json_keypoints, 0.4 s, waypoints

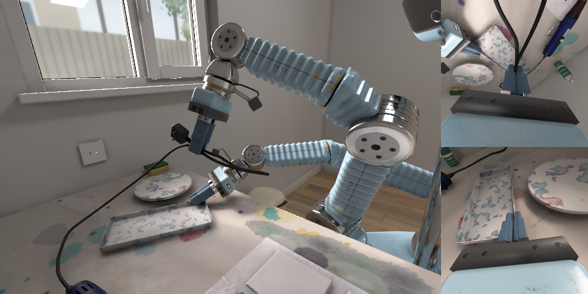R 82 612 22, -27 85 -45, 95 30 0, 6. L -39 568 220, -12 40 -91, -87 40 30, 6. Camera -481 493 348, 96 5 -28, 3 -100 -7
{"right": {"points": [113.6, 509.9, 75.8, 69.5, 608.5, 21.8, 94.1, 616.2, 21.9]}, "left": {"points": [-24.3, 519.1, 329.0, -50.4, 572.8, 224.1, -28.2, 562.6, 216.5]}}

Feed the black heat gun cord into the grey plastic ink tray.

{"right": {"points": [113.5, 510.2, 72.8, 68.9, 608.3, 18.4, 94.4, 616.3, 18.4]}, "left": {"points": [-26.1, 499.2, 329.8, -51.0, 548.8, 222.7, -34.1, 532.8, 214.2]}}
